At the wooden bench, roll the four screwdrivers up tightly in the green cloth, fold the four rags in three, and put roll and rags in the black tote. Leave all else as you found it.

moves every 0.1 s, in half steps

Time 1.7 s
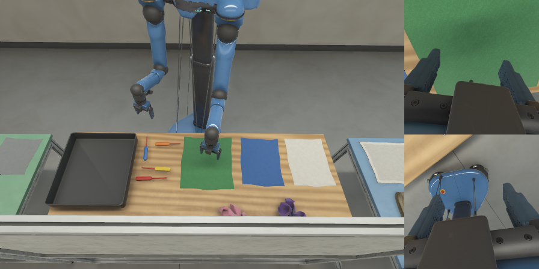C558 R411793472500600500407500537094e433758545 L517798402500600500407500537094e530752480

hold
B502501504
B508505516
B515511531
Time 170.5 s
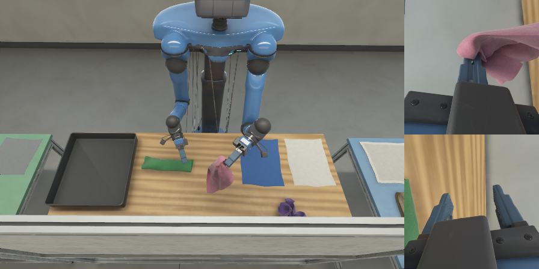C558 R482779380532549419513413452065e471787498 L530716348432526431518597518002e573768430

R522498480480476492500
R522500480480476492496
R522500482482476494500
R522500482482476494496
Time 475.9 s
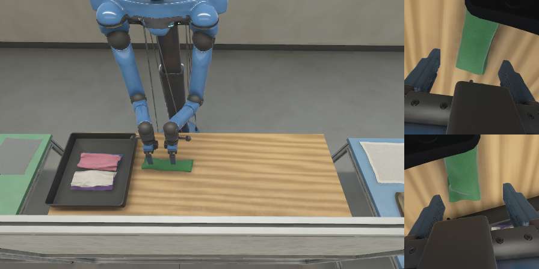C558 R433791395499599483500483401094e406758477 L465791395499599483499517599093e493758476

B500510500
hold
hold
hold
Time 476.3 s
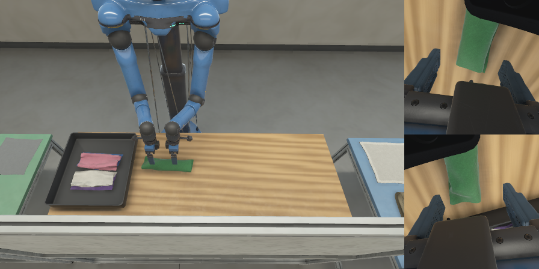C558 R434791395500599483500483401094e408758477 L466791395500599483499517599093e495758476

hold
hold
hold
hold
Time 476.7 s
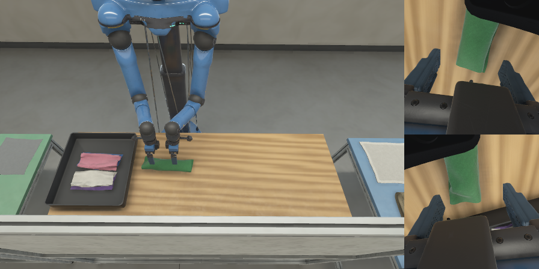C558 R434791395500599483500483401094e408758477 L466791395500599483499517599093e495758476

hold
hold
R500510500502500500500 L500510500502500500500
R502524502506502500500 L502524498506502500500
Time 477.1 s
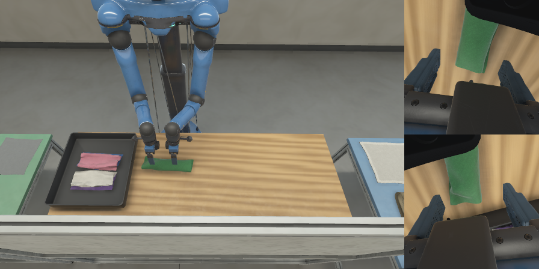C558 R434793395500599484500484401094e408758477 L466793396500599484499516599093e495758476

R506544500510504500500 L502544496510504500500
R506560500514504500500 L504560494514506500500
R504564500516504498500 L504564494516506498500
R504558500516504498500 L500558494516506498500
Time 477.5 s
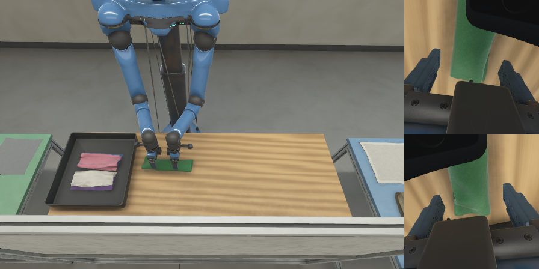C558 R435806395500600495497495400094e409757474 L467806394500600495503505600093e495757472

R502554500512504500500 L500554498512504500500
R500550502506502500500 L500548498506502500500
R500544502 L502544500
R500536500500500500500 L500538500500500500500
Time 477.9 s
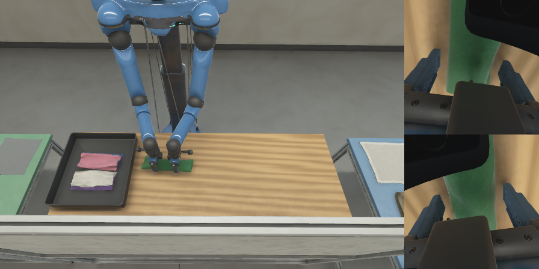C558 R435817395500600500495500400094e409756471 L467817394500600500505500600093e494755469

R500528500 L500530502
R500520500 L500520500
R500514500 L500512500
L500506500
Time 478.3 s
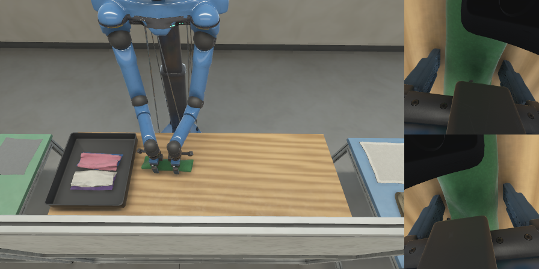C558 R435821395500600500495500400094e409756471 L467821394500600500505500600093e494755469

hold
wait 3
R500500500500500500488 L500498500500500500488
hold
hold
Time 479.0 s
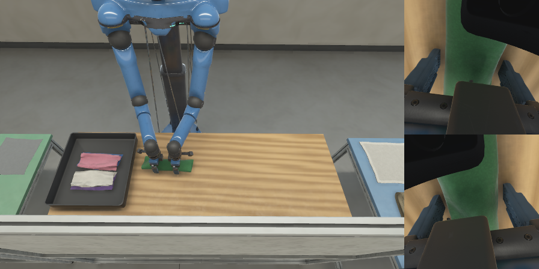C558 R435821395500600500495500400094e409756471 L467821394500600500505500600093e494755469

hold
L500500500
hold
hold
R500500500500500500488 L500500500500500500488
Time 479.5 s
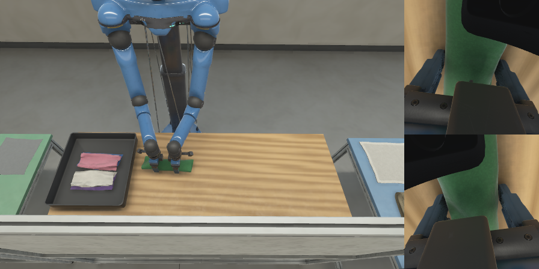C558 R435821395500600500495500400082e409756471 L467821394500600500505500600081e494755469

hold
hold
hold
R500500502500500500490 L500498500500500500490
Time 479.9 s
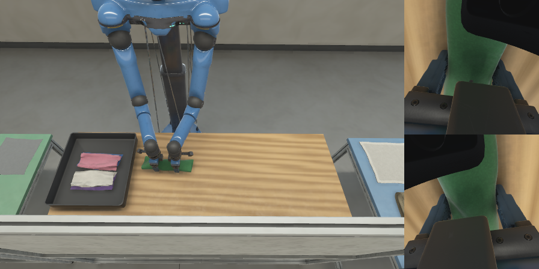C558 R435821395500600500495500400070e409756471 L467821394500600500505500600069e494755469

R500500502500500500490 L500498500500500500490
R500500500500500500497 L500500500500500500497
hold
hold
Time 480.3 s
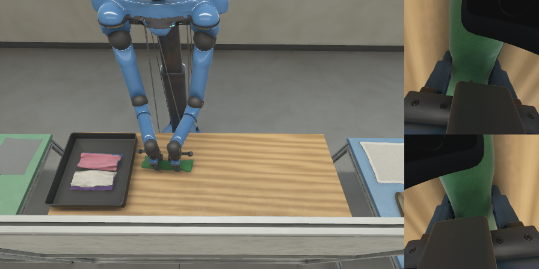C558 R435821395500600500495500400058e409756471 L467821394500600500505500600057e494755469

R500498502500500500490 L500498500500500500490
R500498500500500500490
R500502502502500500497 L500500500500500500497
L500502500
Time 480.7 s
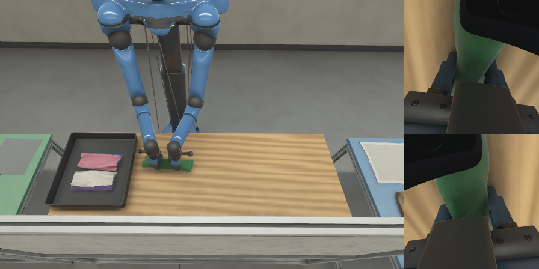C558 R435821395500600500495500400048e410756471 L467820394500600500505500600046e494755469

hold
hold
hold
hold
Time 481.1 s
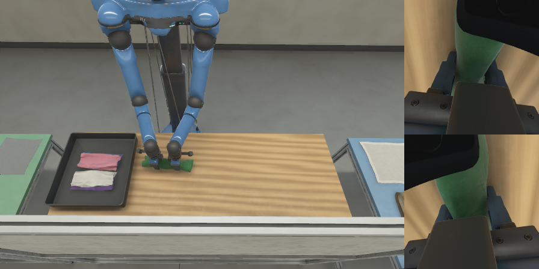C558 R435821395500600500495500400045e410756471 L467821394500600500505500600046e494755469

hold
R500500500 L500500500
hold
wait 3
R500500500500500500490 L500500500500500500490
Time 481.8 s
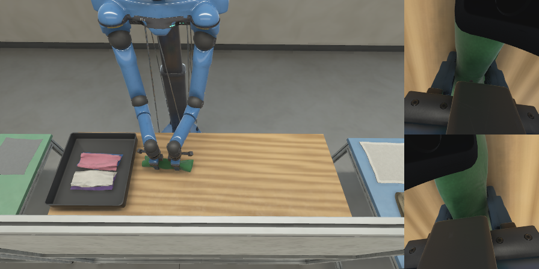C558 R435821395500600500495500400045e410756471 L467820394500600500505500600046e494755469

R500500500500500500490 L500500500500500500490
R500500500500500500490 L500500500500500500490
hold
R500500502500500500490 L500502498500500500490
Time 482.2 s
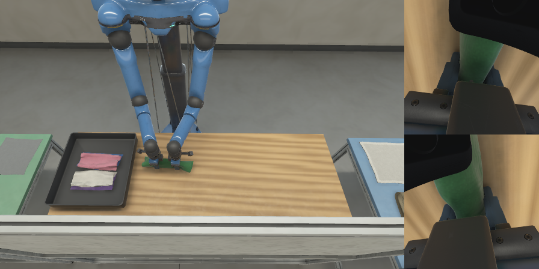C558 R435821395500600500494500400037e410756471 L467820394500600501505499600036e494755469

R500502502500500500490 L500502498500500500490
R500502502502498500490 L500502498498498500490
R500502502502498500490 L500504496498498500490
R500504502502498500490 L500504496500500500490
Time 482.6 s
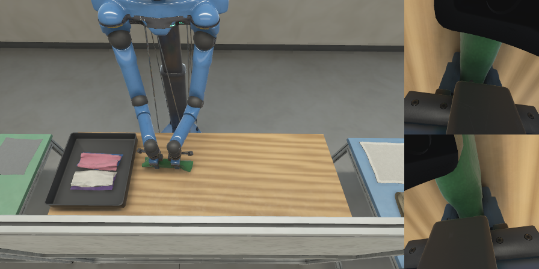C558 R435820395500600499494499400033e410756470 L467820394500600500506500600032e494755469

L500504496500498500490
hold
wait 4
R500502504 L500502496
R500498502 L500498498
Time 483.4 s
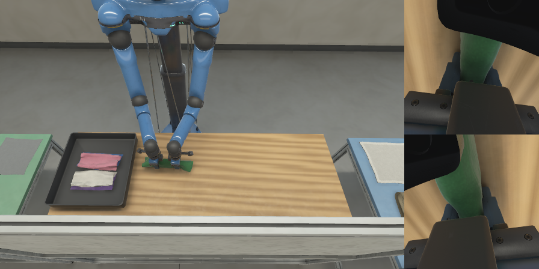C558 R435820395500600500493500400033e410756470 L467820394500600501505499600032e494755468

R500492502502496500500 L500492498
R500484500 L500486498498498500500
R500478502500496498500 L500478500
R500474502500496498500 L500472502496500500500
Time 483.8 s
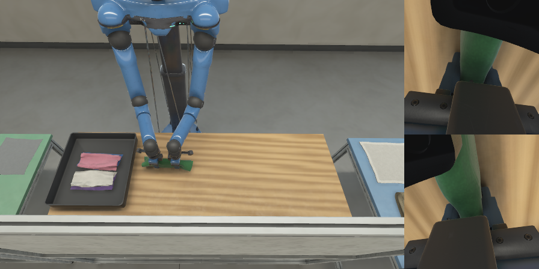C558 R435817395500600500495500400032e409756470 L467817394500600500505500600032e494756469

R500470502498496500500 L500468504496500500500
R500464502494496500500 L500464504494500500500
R500458504494498500500 L500458504492500500500
R502454504494500500500 L500454504492500500500
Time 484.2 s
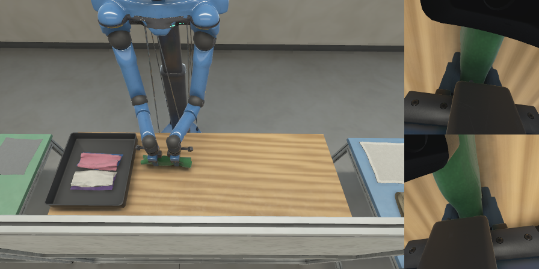C558 R435810395500600497496497400032e409757472 L467810395500600495504504600032e495757472

R502452504492500500500 L500452504492500500500
R500450506492498500500 L500450506492502500500
R500448506492498500500 L500448506492502500500
R500448506490498500500 L500450508490500500500
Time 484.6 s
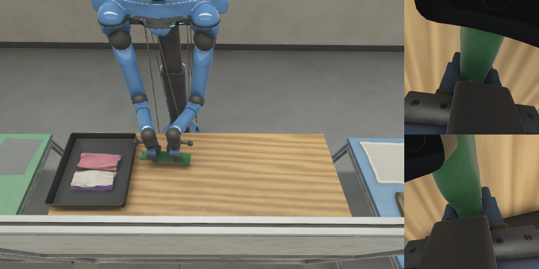C558 R435799396501600490496490401032e408758475 L467799396500599489504511599032e496758475

R500450508488500500500 L500452508488500500500
R500452510488500500500 L500452510488502500500
R500450512488498500500 L500450512488502500500
R500450512488498500500 L500450514486500500500
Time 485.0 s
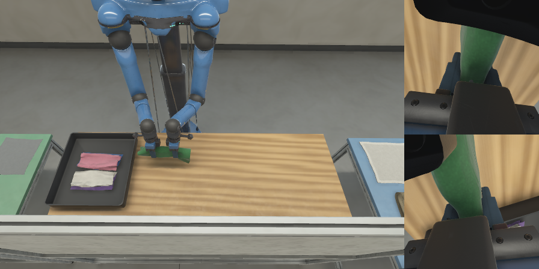C558 R435788398501598481496481402032e408759479 L467788398500598480504520598032e496759479

R500450514488500500500 L500450514486500500500
R500450514488500500500 L500452514488500500500
R500462512490500500500 L500462512492500500500
R500478508494500500500 L500478508494502500500
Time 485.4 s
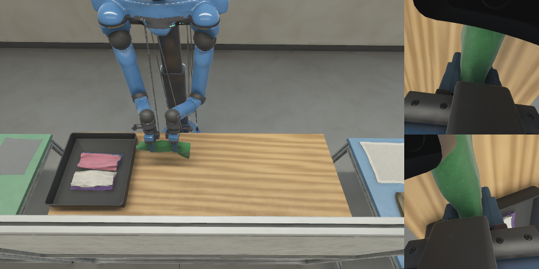C558 R435778401501596472496472404032e407760482 L467778401500596472504528596032e497760482

R500490504 L500490502
hold
L500498500500500500500
hold
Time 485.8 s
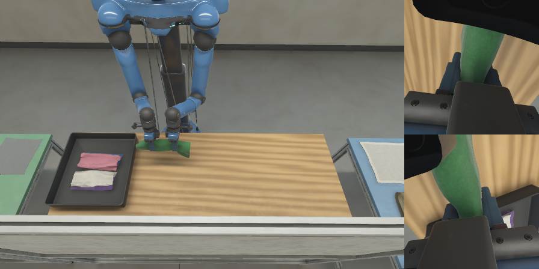C558 R435777401500596471496471404032e407760482 L467777401500595470504530595032e497760482

hold
hold
hold
R500498500
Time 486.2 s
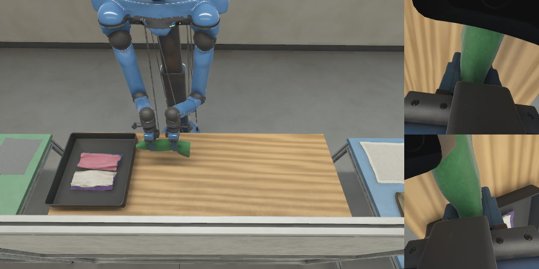C558 R435777401501596471496471404032e407760482 L467777401500595470504530595032e497760482

hold
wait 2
B499498500
B499496500
B499495500
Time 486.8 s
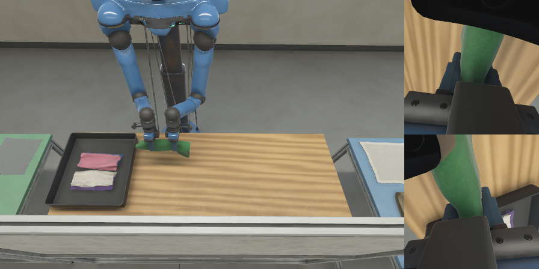C558 R435777401500596472496472404032e407760482 L466777402500595470504530595032e496760482

B499494500
B498493500
B498493500
B497492500
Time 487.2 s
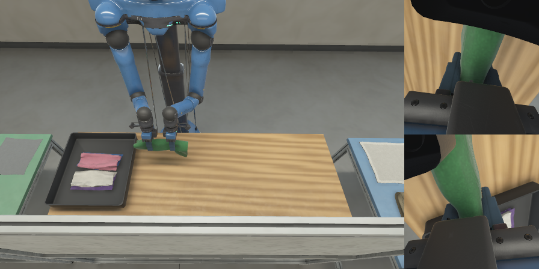C558 R432777402501596471496472404032e404760483 L463777402500595470504530595032e493760483

B497491500
B497490500
B498490500
B497490500
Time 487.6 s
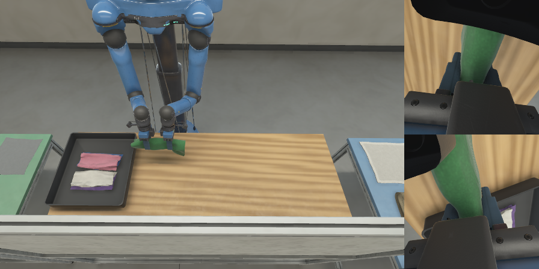C558 R428777404500596471496471404032e400760484 L459777404500595470504530595032e489760484

B497490500
L500500500 B497491500
B498491501
B498492501
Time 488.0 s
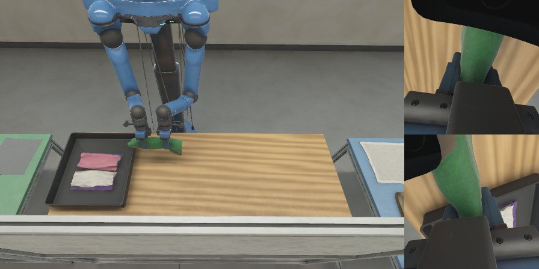C558 R423777405500596471496471404032e395760485 L455777405500595470504530595032e485760486

B498492500
B498493499
B498494500
B499496500
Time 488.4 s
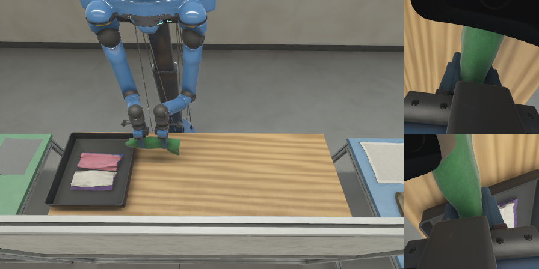C558 R420777405501596471496472404032e392760486 L452777406500595470504530595032e482760486

B499497500
hold
hold
B500499500
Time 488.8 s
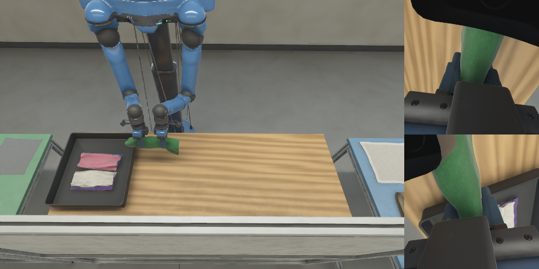C558 R419777406500596471496471404032e392760487 L451777406500595470504530595032e481760487

B499498500
B499496500
B499495500
B498494500
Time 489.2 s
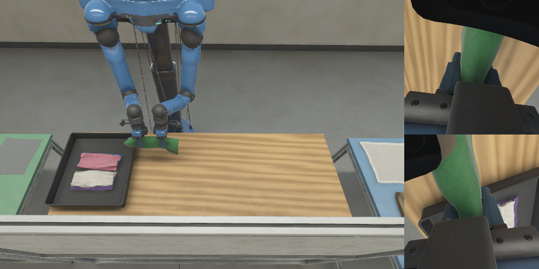C558 R418777406500596471496471404032e390760487 L450777406500595470504530595032e479760487

B498493500
B498492500
B498491500
B497491500
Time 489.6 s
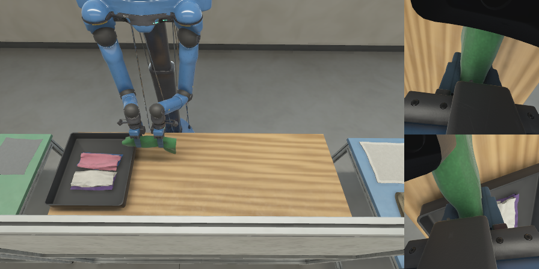C558 R415777407500596471496471404032e387760488 L446777407500595470504530595032e476760488

B497491501
B497490501
B497490500
B497490500
